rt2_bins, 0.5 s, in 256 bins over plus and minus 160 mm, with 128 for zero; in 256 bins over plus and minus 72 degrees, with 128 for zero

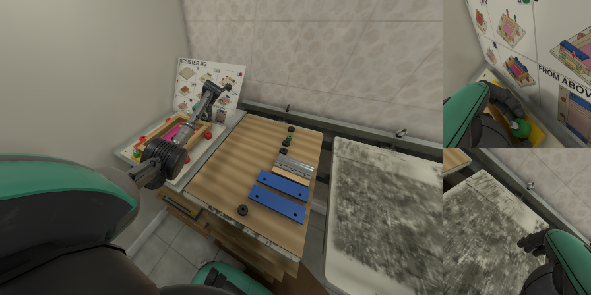R 444 -331 956, 2 -2 -100, 100 -1 2, 96, tips 15 -12 123, 21 106 124, 4 106 125, -13 107 122, -28 104 102. L 637 483 846, 0 -1 -100, -34 -94 1, 32, tips 15 -22 124, 23 -69 125, 6 -70 125, -10 -42 60, -22 -40 55. Base. Head 30 38. Camera 119 71 1287, 60 38 -71, 49 -87 -4

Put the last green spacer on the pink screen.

0 128 128 128 128 128 128 0 128 128 128 128 128 128 128 128 128 128 128 128 128 128 128 128 125 168 128 128 128 175 128 126 129 128 128 129 128 130 129 128 129 131 129 129 130 128 128 128 128 128
